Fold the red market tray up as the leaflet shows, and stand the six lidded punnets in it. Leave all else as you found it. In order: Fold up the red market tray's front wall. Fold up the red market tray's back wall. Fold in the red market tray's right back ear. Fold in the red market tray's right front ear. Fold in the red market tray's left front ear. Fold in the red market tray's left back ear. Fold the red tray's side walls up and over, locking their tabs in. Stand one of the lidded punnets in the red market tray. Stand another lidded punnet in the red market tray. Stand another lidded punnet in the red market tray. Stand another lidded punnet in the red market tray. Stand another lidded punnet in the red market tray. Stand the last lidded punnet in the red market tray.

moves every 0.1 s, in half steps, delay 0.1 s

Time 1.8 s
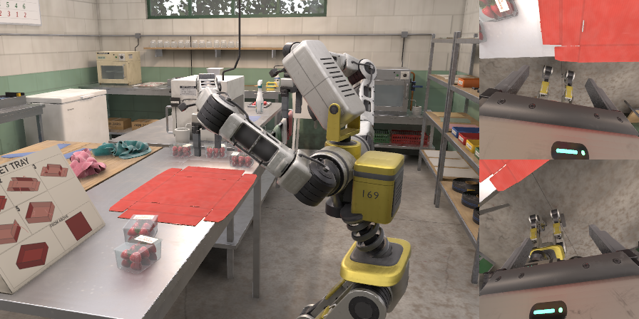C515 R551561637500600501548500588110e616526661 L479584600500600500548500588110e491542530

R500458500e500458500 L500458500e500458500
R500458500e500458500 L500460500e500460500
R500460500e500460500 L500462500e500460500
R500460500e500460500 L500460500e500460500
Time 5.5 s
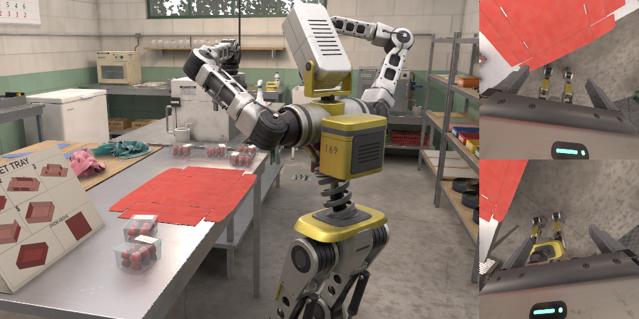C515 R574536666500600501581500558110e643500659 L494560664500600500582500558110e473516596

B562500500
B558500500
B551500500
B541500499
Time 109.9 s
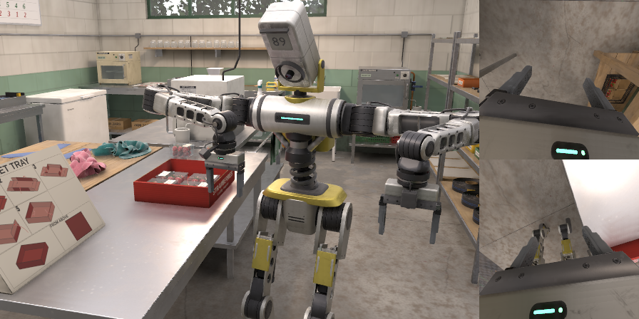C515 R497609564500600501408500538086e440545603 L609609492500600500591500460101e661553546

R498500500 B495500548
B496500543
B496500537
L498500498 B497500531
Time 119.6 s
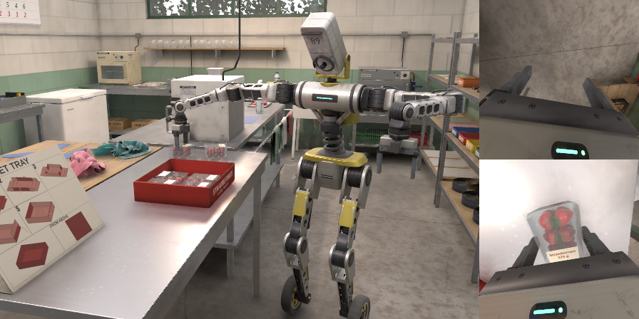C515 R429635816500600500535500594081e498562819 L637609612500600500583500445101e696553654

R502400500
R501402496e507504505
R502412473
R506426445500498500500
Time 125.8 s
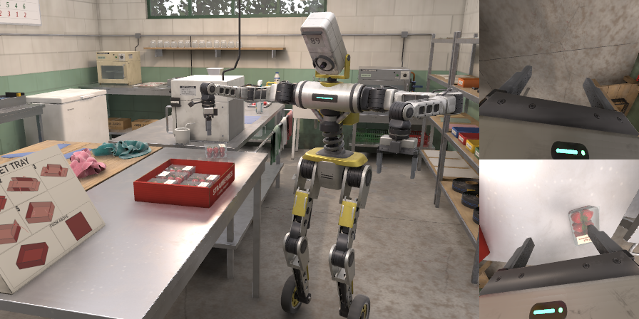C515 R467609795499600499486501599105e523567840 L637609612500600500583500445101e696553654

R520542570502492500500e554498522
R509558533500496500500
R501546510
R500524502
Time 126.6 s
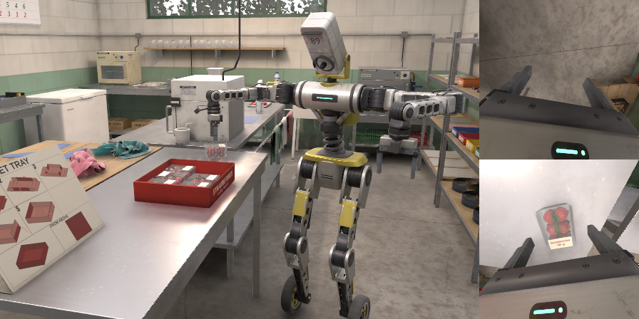C515 R471621811499600500479500598105e535566845 L637609612500600500583500445101e696553654

R517558493500506498495
R514564496e504514499
R504556497500502500500e500516498
R500534500
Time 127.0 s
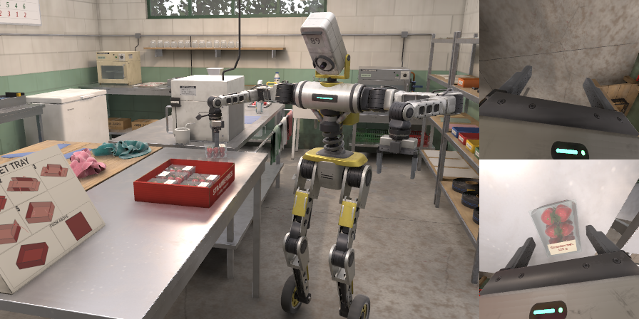C515 R474632811500600500482500598100e536569845 L637609612500600500583500445101e696553654

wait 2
R500500500500500500483
hold
R500502500
hold
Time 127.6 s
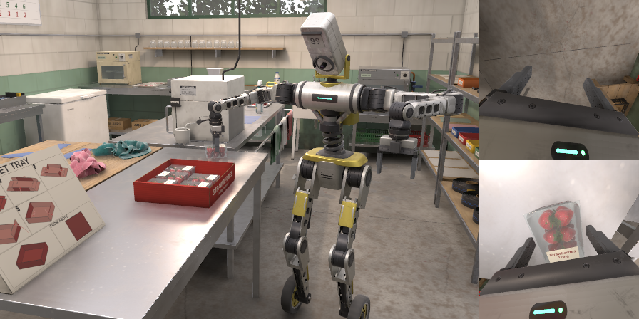C515 R474634810500600500482500598100e536569845 L637609612500600500583500445101e696554654

hold
hold
R500500500500500500496
hold
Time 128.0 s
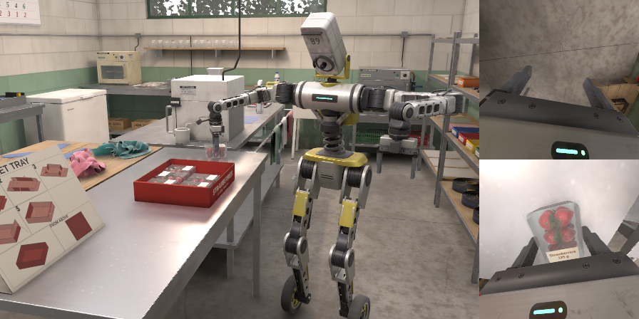C515 R474635810500600500482500598083e536569845 L637609612500600500583500445101e696554654

hold
R500502500
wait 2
R500460500
R500418500
R500398498e500482502
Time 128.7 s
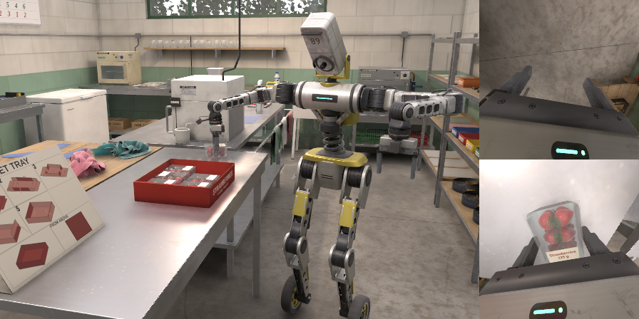C515 R474632811500600500482500598081e536568845 L637609612500600500583500445101e696554654

R501400494e494488499
R499412468500502500500e477486493
R499430439500506500500e460472488
R501460407502510500500e444466480
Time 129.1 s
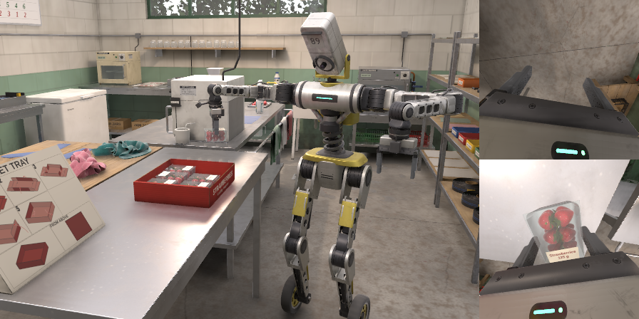C515 R474609806500600500483500599081e532563845 L637609612500600500583500445101e696554654

R501486383500512500500e426478466
R500500373500514500500e417490456
R500502373500514500500
R500500373498514500500
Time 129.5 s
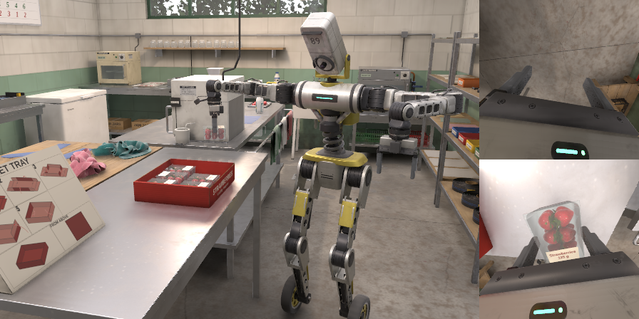C515 R474606785500600501491499600081e520560839 L637609612500600500583500445101e696553654

R500500373498514500500
R500500373500514498500
R500500373500514500500
R500498375498514500500
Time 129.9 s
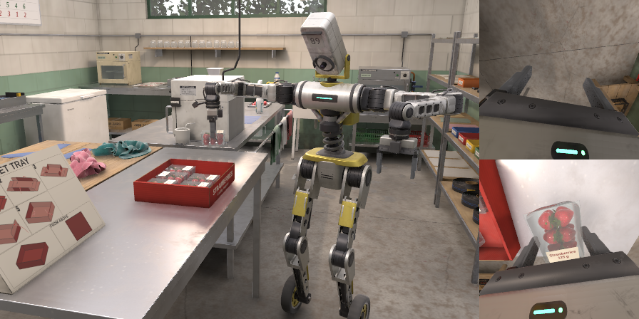C515 R474606757500600501502499600081e501558823 L637609612500600500583500445101e696553654

R500498375498514500500
R500498373500514500500
R502500372500514500500e461494382 Le500502500
R502500372498514500500e473490383
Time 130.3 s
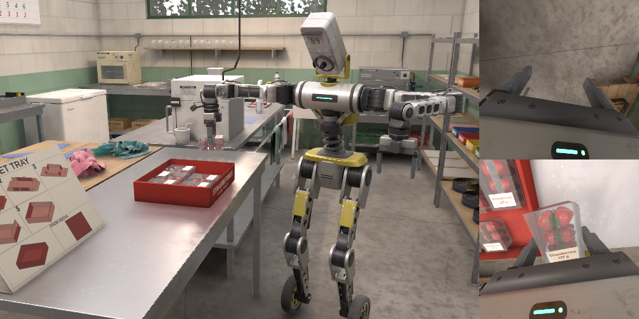C515 R473606730500600501512499599081e488558799 L637609612500600500583500445101e696553654

R500500377498514502500
R499516395500512502500
R500530417500508500500
R499526454498504500500
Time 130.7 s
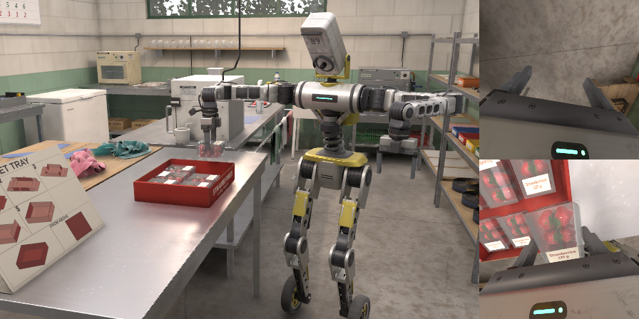C515 R474607704500600501522499597081e484557774 L637609612500600500583500445101e696554654

R498514486
R498506502
hold
hold
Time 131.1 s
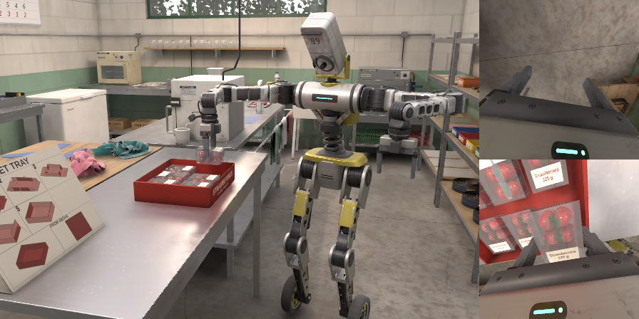C515 R474611698500600500524500597081e484559769 L637609612500600500583500445101e696554654

hold
R504524497
R505548495
R504562497
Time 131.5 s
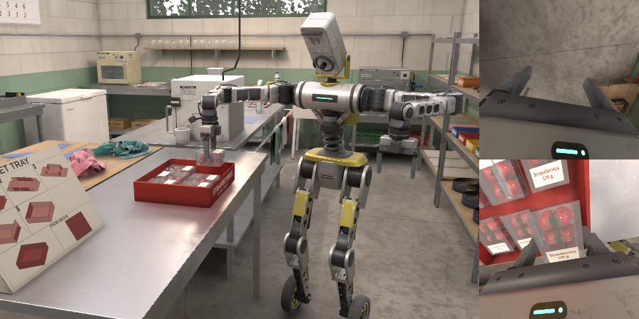C515 R474615698500600500524500597081e484559769 L637609612500600500583500445101e696554654

R502562500
R500562500
R500558500
R500544500e501510496
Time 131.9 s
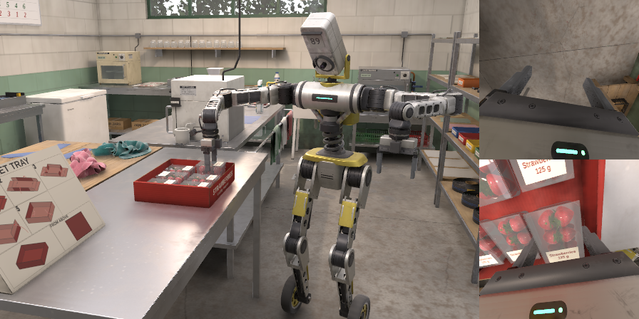C515 R474628697500600500524500597081e485565768 L637609612500600500583500445101e696554654

R500528500
R500512500
R500506500500500500505
R500502500
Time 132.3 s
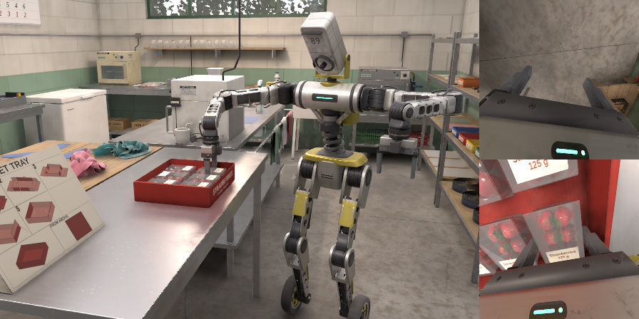C515 R474634697500600500524500597081e485566767 L637609612500600500583500445101e696554654

hold
hold
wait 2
R500458500
R500416500
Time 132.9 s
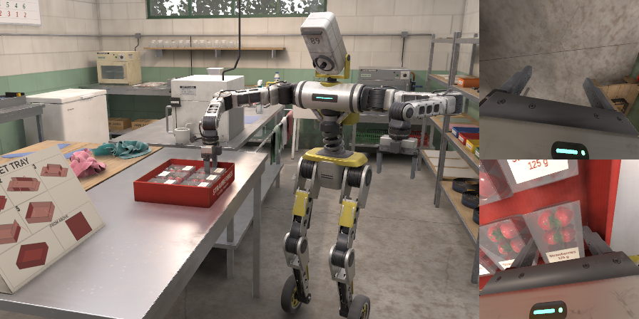C515 R475634697500600500524500597086e485567767 L637609612500600500583500445101e696554654

R505400503
R512406512502500500507
R526414525e498466527 Le500502500
R540422537500500500507
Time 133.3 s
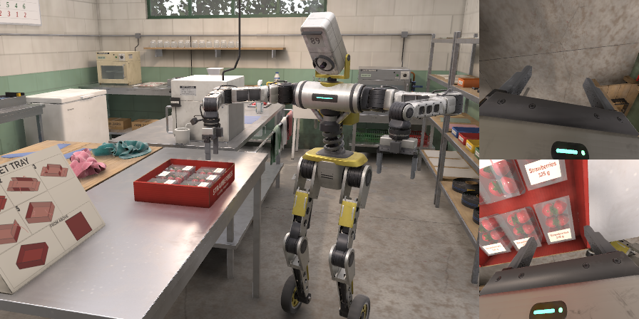C515 R477610700500600500524500597093e484558771 L637609612500600500583500445101e696554654

R549430545
R549436545
R535458531
R516480516
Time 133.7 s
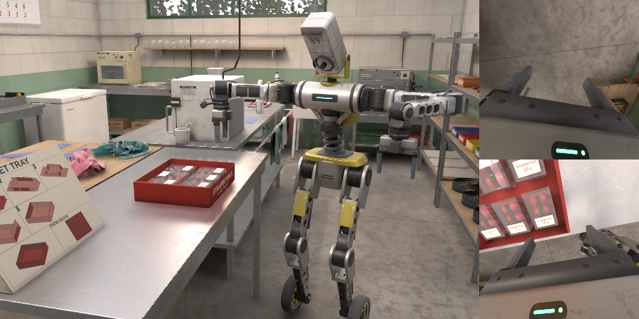C515 R486598708499600499524501597100e484555778 L637609612500600500583500445101e696554654

hold
hold
R500500500
hold
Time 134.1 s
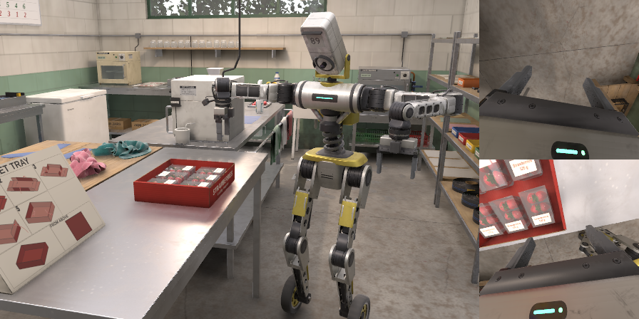C515 R487597709500600500524500597100e484555780 L637609612500600500583500445101e696554654

hold
hold
hold
hold
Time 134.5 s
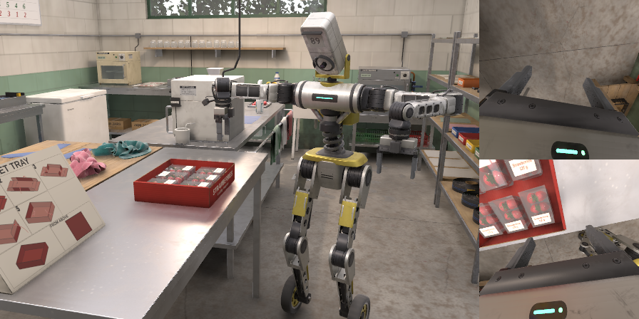C515 R487597709500600500524500597100e484555780 L637609612500600500583500445101e696554654

hold
hold
hold
hold
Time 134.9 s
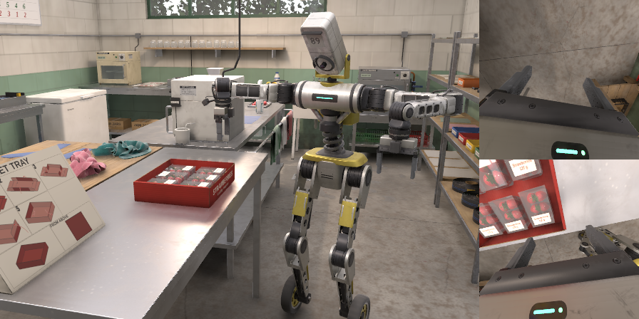C515 R487597709500600500524500597100e484555780 L637609612500600500583500445101e696554654

done
